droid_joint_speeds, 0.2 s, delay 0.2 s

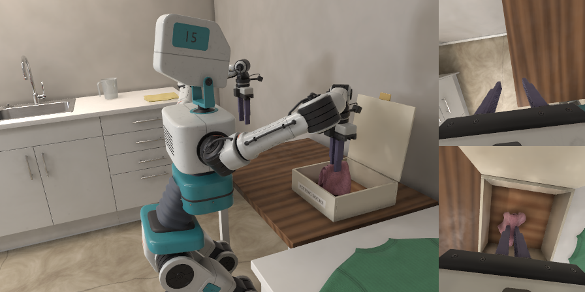R joints 129 40 -119 95 -62 86 -134, 469 -222 907, 0 0 -100, 2 -100 0, 11. L joints 137 70 -111 111 -67 107 -137, 365 350 951, 0 0 -100, 2 -100 0, 59. Torso joints 205. Base. Camera -237 -1129 1403, 28 90 -34, 95 -32 -6

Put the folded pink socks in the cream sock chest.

[-0.11, 0.30, -0.11, 0.06, -0.22, -0.07, -0.21, 0.96, 0.00, 0.00, 0.00, 0.00, 0.00, 0.00, 0.00, 0.54, 0.001, 0.000, 0.000, 0.00]
